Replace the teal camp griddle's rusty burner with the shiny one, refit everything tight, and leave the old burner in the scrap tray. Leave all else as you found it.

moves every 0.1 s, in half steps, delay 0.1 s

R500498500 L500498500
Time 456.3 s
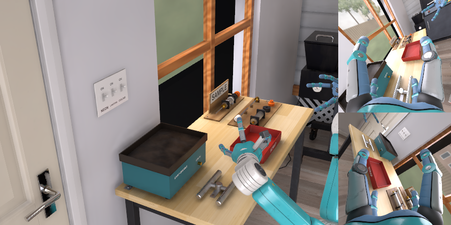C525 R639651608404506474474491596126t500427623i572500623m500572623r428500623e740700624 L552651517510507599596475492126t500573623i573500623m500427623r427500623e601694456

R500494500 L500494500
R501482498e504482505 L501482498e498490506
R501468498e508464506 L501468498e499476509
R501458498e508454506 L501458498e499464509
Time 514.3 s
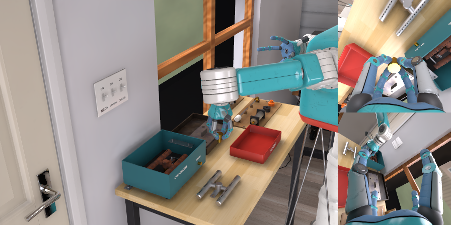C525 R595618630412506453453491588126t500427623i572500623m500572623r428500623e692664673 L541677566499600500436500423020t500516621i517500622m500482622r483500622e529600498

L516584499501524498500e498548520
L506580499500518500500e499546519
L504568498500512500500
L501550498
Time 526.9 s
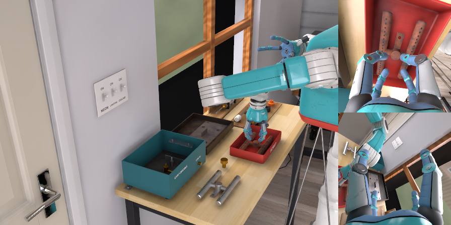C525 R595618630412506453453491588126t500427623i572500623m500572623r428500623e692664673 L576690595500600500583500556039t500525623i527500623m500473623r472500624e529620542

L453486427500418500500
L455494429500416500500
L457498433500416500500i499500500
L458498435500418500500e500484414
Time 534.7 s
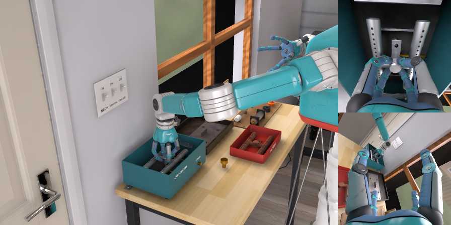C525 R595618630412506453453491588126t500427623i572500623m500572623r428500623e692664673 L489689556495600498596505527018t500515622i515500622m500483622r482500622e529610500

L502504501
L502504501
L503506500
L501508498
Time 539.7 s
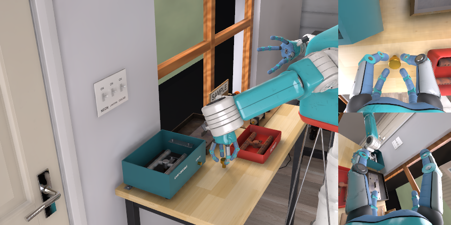C525 R595618630412506453453491588126t500427623i572500623m500572623r428500623e692664673 L544698566500600500486500599037t500525623i526500623m500475623r475500623e532621499

L500512500t500495500i495500500m500504500r506500500
Lt500495500i495500500m500504500r506500500
L501500498t500495500i495500500m500504500r506500500
Lt500495500i495500500m500504500r506500499
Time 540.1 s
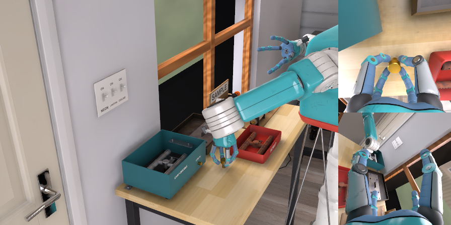C525 R595618630412506453453491588126t500427623i572500623m500572623r428500623e692664673 L544700566500600500486500599027t500519623i520500623m500479623r481500624e532622499

Lt500499500i499500500m500501500r502500499
Lt500485492i478500488m500522489r523500487
Lt500472480i462500469m500539470r539500468
L500496500t500465469i455500452m500545453r545500451
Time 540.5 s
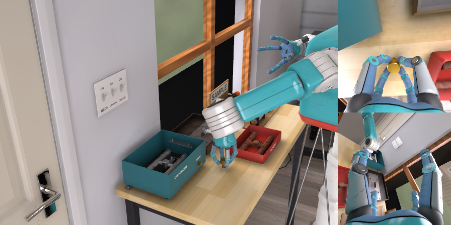C525 R595618630412506453453491588126t500427623i572500623m500572623r428500623e692664673 L544700566500600500486500599022t500516622i518500623m500481623r484500623e532622499

L502482501t500467471r544500453
L502464501500498500500t500468472r543500454
L501452498500488500500t500469473r543500455
L500444500500476500500
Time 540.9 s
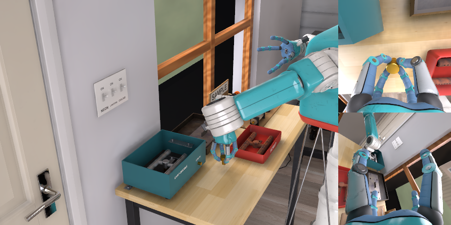C525 R595618630412506453453491588126t500427623i572500623m500572623r428500623e692664673 L544694566500600500482500598020t500514621i518500622m500481622r485500622e532619498

L497434500500454500500
L496424499502434501500e495460489
L493422500502424501500
L488426499500422500500
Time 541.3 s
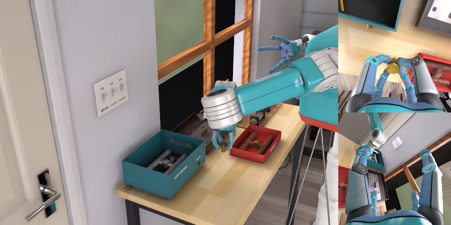C525 R595618630412506453453491588126t500427623i572500623m500572623r428500623e692664672 L542679566500600500441499581020t500514621i518500622m500481622r485500622e531611496

L480436498500422500500
L467448498500422500500
L452468498500422500500
L445484498500422500500
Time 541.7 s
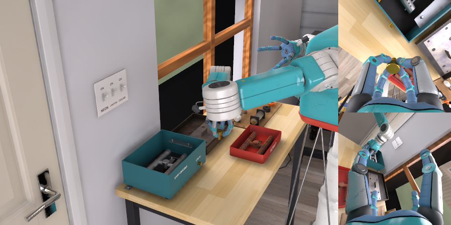C525 R595618630412506453453491588126t500427623i572500623m500572623r428500623e692664672 L535668566500600500406500535020t500514621i518500622m500481622r485500622e531606494

L441494497500424500500t500469474i456499453m501545453r543499456
L441496497500424500500
L441496497502424501500
L441496497502424501500
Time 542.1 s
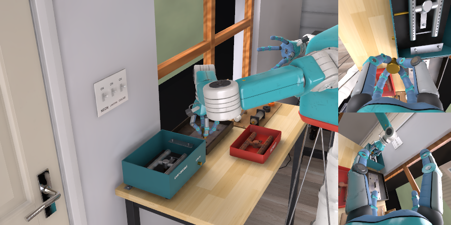C525 R595618630412506453453491588126t500427623i572500623m500572623r428500623e692664672 L522668566500600500403500478020t500514621i518500622m500481622r485500622e531606494

L439498496500422500500
L438498497500422500500
L435498498499422502500i456499453m501545452r542499456
L435500498499424502500i456499453m501545452r542499456
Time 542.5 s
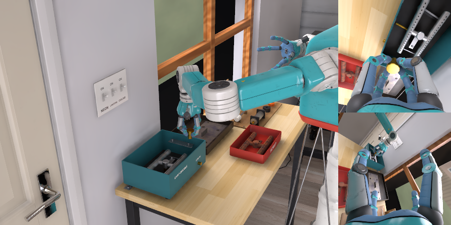C525 R595618630412506453453491588126t500427623i572500623m500572623r428500623e692664672 L508668565500600500432500427020t500514621i518500622m500481622r485500622e530608496

L438512497500426500500i456499453m501545452r542499456
L444528497502430501500i456499453m501545452r542499456
L462540498502442501500i456499453m501545452r542499456
L482546497499458502500i456499453m501545452r542498457
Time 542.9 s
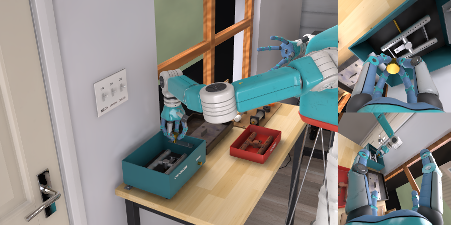C525 R595618630412506453453491588126t500427623i572500623m500572623r428500623e692664672 L496674565500600500477500403020t500514621i518500622m500481622r485500622e529612501

L497542498499478502500i456499453m501545452r542498457
L500532500t501469475i456499453m501545452r542498457
L501518498i456498453m501545452r542498457
Li456498453m501545452r542498457
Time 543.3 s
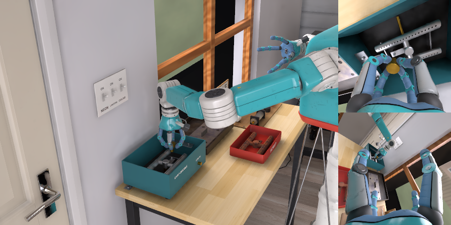C525 R595618630412506453453491588126t500427623i572500623m500572623r428500623e692664672 L495682565500600500486500401020t500514621i518500622m500481622r485500622e530616502

L503498500i455498452m501545451r542498457e498492499
Li455498452m501545451r542498457
Li455498452m501545451r542498457
Li455498452m501545451r542498457
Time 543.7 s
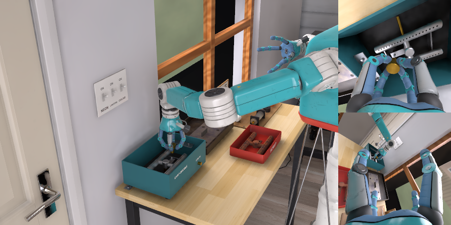C525 R595618630412506453453491588126t500427623i572500623m500572623r428500623e692664673 L495682565499600500486500401020t500515621i518500622m500481622r485500622e529615502

Lt501470475i455498452m501545450r542498457
Li455498452m501545451r542498458
L500498500i455498452m501545451r542498458
L498502499i455498452m501545451r542498458
L498506499t501470476i455498452m501545450r542498458
L500508497t501470476i455498451m501545450r542498458
L500508497t501470476i455498451m501545450r542498458
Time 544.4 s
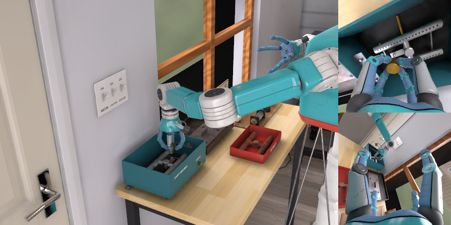C525 R595618630412506453453491588126t500427623i572500623m500572623r428500623e692664673 L495683565499600500486500401020t500515621i518500622m500481622r485500622e529616502

L498508499t501470476i455498451m501545450r542498458
L500510500t501470476i455498451m501545449r542498458
L501510498t501470476i455498451m501545449r542498458
L501508498t501470476i455498451m501545450r542498459
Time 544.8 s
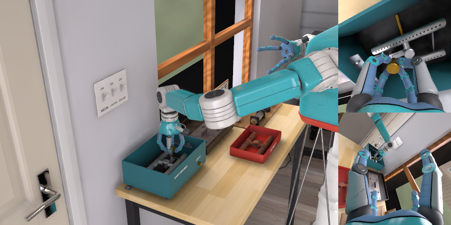C525 R595618630412506453453491588126t500427623i572500623m500572623r428500623e692664673 L494686565499600500486500401020t500515621i518500622m500481622r485500622e530617503

L501506498t501470476i455498451m501545450r542498459
L501504498t501470476i455498451m501545450r542498459
Li455498451m502545451r542498459
Li455498451m502545451r542498459
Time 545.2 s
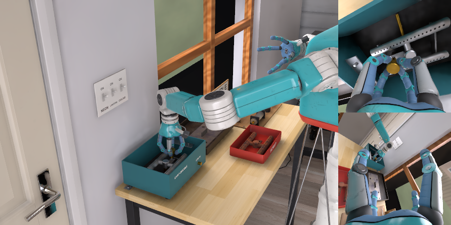C525 R595618630412506453453491588126t500427623i572500623m500572623r428500623e692664673 L494688565499600500486500401020t500515621i518500622m500481622r485500622e530618503

Li455498450m502545450r542497459
Li455498450m502545450r542497459
Li455498450m502545450r542497459
L501500498t501470477i455498450m502544451r542497460
L501504498t501471477i455498450m502544451r542497460
L501506498t501471477i455498450m502544451r542497460
L501506498500506500500t501470477i455498450m502544452r542497460
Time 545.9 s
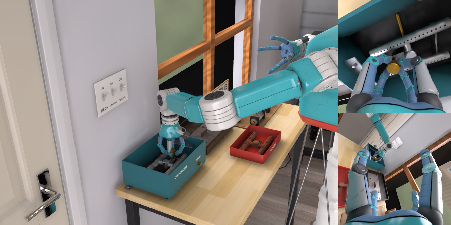C525 R595618630412506453453491588126t500427623i572500623m500572623r428500623e692664673 L494689565499600500486500401020t500515621i518500622m500481622r485500622e530618503

L501502498500546500500t501470477i455498450m502544452r542497460
L501498498500590500500t501470477i455498450m502544452r542497460
L501498498500610500500t501470477i456498451m502544452r542497460
L502498497500614500500t501470477i456498451m502544452r542497460
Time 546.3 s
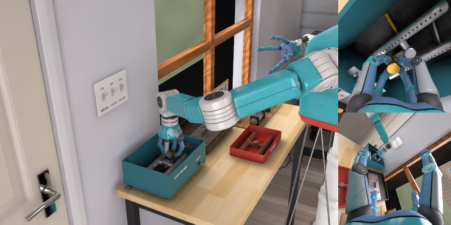C525 R595618630412506453453491588126t500427623i572500623m500572623r428500623e692664673 L494690565500600500445500416020t500515622i518500622m500481622r484500622e530618504

L502498497500614500500t501470477i456498451m502544452r542497460
L502498497500614500500t501470477i456498451m502544452r542497460
L503498495500614500500t501470477i456498452m502544452r542497460
L503498495499614502500t501470477i456498452m502544452r542497460
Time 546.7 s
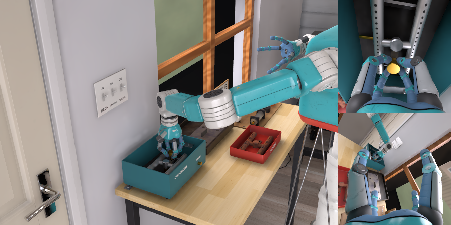C525 R595618630412506453453491588126t500427623i572500623m500572623r428500623e692664673 L494690565500600501401500486020t500515622i518500622m500481622r484500622e529616504

L502498494499614502500t501470477i456498451m502544452r542497460
L502498494500614500500t501470477i456498452m502544452r542497460
L502498494500614500500t501470477i456498451m502544451r542497460
L500498493500614500500t501470477i456498452m502544452r542497460
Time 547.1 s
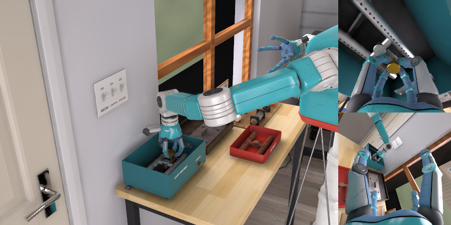C525 R595618630412506453453491588126t500427623i572500623m500572623r428500623e692664673 L495690566500600500424500565020t500515622i518500622m500481622r484500622e529615505

L500498493500616500500t501470477i456498452m502544451r542497460
L499498494500614500500t501470477i456498452m502544452r542497460
L497498493500614500500t501470477i456498452m502544451r542497460
L497498493502614501500t501470477i456498452m502544451r542497460
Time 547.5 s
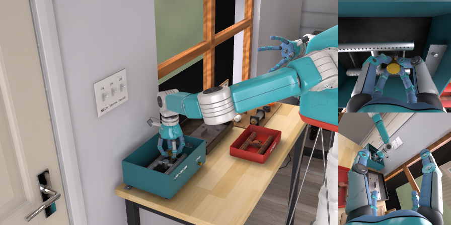C525 R595618630412506453453491588126t500427623i572500623m500572623r428500623e692664673 L495690566501600500488500599020t500515622i518500622m500481622r484500622e529615505

L496498495502614501500t501470477i456498452m502544451r542497460
L496498495500614500500t501470477i456498452m502544451r542497460
L495498497500614500500t501470477i456497452m502544451r542497460
L497498498500614500500t501470477i456497453m502544451r542497460
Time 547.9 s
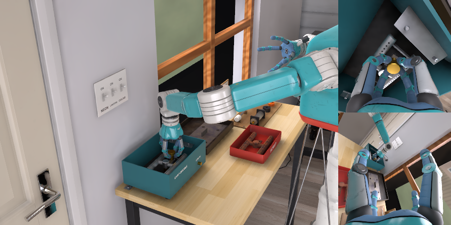C525 R595618630412506453453491588126t500427623i572500623m500572623r428500623e692664673 L495690565500600500574500568020t500515622i518500622m500482622r484500622e528613505

L496498499502614501500t501470477i456497453m502544451r542497460
L496498499500616500500t501470477i456497453m502544451r542497460
L496498502500616500500t501470477i456497452m502544451r542497460
L496498502500614500500t501476484i462498467m502539466r535498473
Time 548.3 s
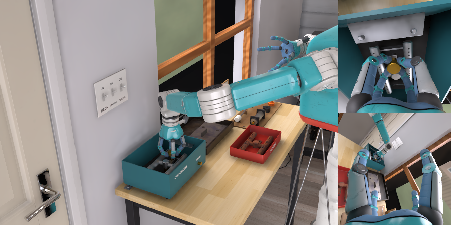C525 R595618630412506453453491588126t500427623i572500623m500572623r428500623e692664673 L495690565500600499599500489020t500515622i518500622m500482622r484500622e528612505

L498498503503614500500t500491496i484499492m501517492r514498493
L498498503501606498500t500501500i500500501m500500501r499500500
L499498504500568500500t500502500i501500500m500498500r498500500
L499500504500526500500t500503500i502500500m500497500r498500500
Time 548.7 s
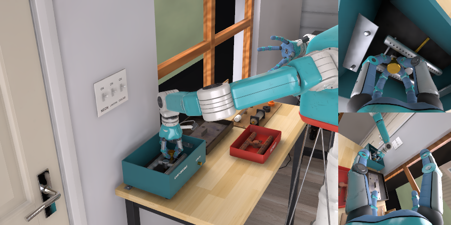C525 R595618630412506453453491588126t500427623i572500623m500572623r428500623e692664673 L495690565500600500563500422024t500518623i520500623m500480623r482500623e528612505

Lt500502499i503500499m500497499r498500499
hold
Lm500500499
Lt500500499i499500500m500501500
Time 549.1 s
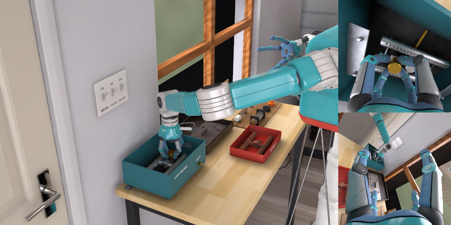C525 R595618630412506453453491588126t500427623i572500623m500572623r428500623e692664673 L495690565500600500559500419030t500521622i522500622m500477622r480500622e528612505

L503496500500474500500i499500500
L501496498500428500500
L501496498500394500500
L501496498500384500500
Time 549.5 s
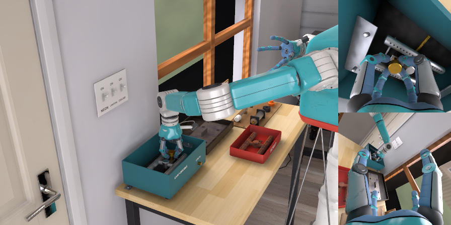C525 R595618630412506453453491588126t500427623i572500623m500572623r428500623e692664673 L495690565500600500583500445029t500521621i522500622m500478622r480500622e528612505

L503496500500382500500t500499500
L500496500499382502500
L500496500499382502500
L501498498500382500500
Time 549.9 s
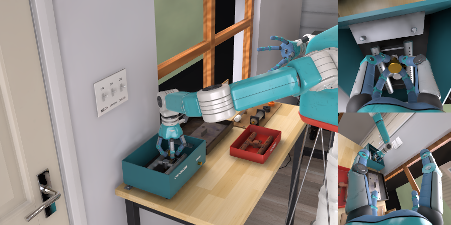C525 R595618630412506453453491588126t500427623i572500623m500572623r428500623e692664673 L495690565500600500596500529029t500521622i522500622m500478622r479500622e528613505

L501498498500382500500
L501496498500382500500
L501496498500382500500
L500496500500382500500e500498500
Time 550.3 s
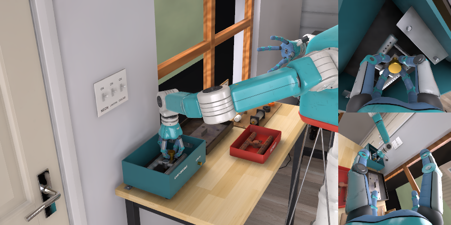C525 R595618630412506453453491588126t500427623i572500623m500572623r428500623e692664673 L495689565500600500538500592029t500520621i522500622m500478622r479500622e529614505

L502496501500382500500
L501496498499382502500
L501496498499382502500
L501496498500382500500
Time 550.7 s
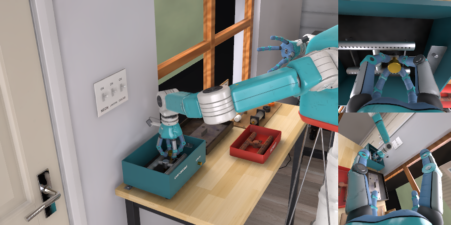C525 R595618630412506453453491588126t500427623i572500623m500572623r428500623e692664673 L495689565500600500453500588028t500520621i522500622m500478622r479500622e529614504

L503496500500382500500
L501496498500382500500t500501501i501500501m500499501r498500501
L500496500500382500500
L501498498500382500500t500502501
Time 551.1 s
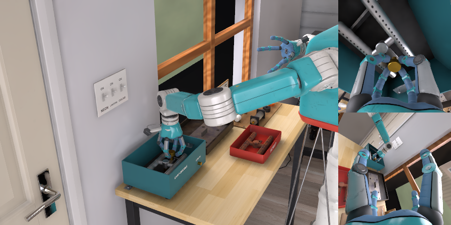C525 R595618630412506453453491588126t500427623i572500623m500572623r428500623e692664673 L495689565500600500402500519029t500521622i522500622m500478622r479500622e529616504

L501496498500382500500t500502500i501500500m500499500r498500500
L501496498500382500500t500502500i501500500m500499500
L500496500500382500500
L500496500498382499500t500501500
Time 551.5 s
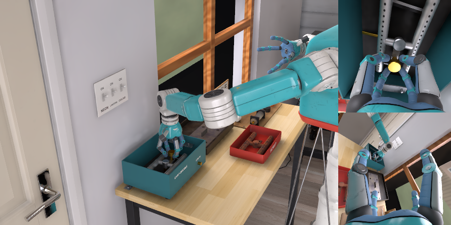C525 R595618630412506453453491588126t500427623i572500623m500572623r428500623e692664673 L495689565500600501423500436033t500523622i523500623m500477623r477500623e529617504

L501496498498382499500t500501500m500499500
L503496500499382502500t500501500
L503498500500404500500t500497500i496500500m500504500r504500500
L501498498500440500500t500497500
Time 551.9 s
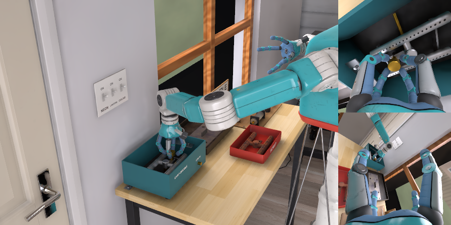C525 R595618630412506453453491588126t500427623i572500623m500572623r428500623e692664673 L495688565500600500498500400034t500524622i524500623m500476623r476500623e530619504

L500496500500472500500t500497500i496500500
L500498500500490500500t500497501i496500500m500504500r504500500
L501498498t500497501i496500500m500504500r504500500
Lt500496500i501500500m500504500r504500500
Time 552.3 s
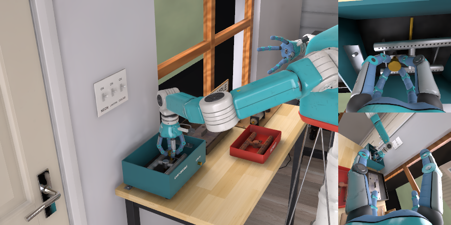C525 R595618630412506453453491588126t500427623i572500623m500572623r428500623e692664673 L495688565500600500518500402026t500520623i520500623m500481623r481500623e530619504

Lt500493496i489500495m500510495r510500495
L501498498500528500500t500479487i469500479m500531479r530500479
L501498498500576500500t500473481i462500470m500538469r537500470
L501496498500608500500t500475483m500536471r536500472
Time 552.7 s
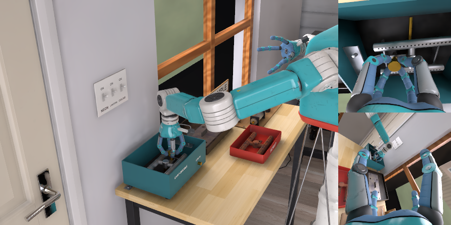C525 R595618630412506453453491588126t500427623i572500623m500572623r428500623e692664673 L495689565500600500502500400022t500517622i518500622m500483622r483500622e530619504

L501496498500618500500i464500472
L501494498500620500500
L501494498502618501500t500475483m500536471r536500472
L501496498502620501500t500473481i462500468m500538467r538500468
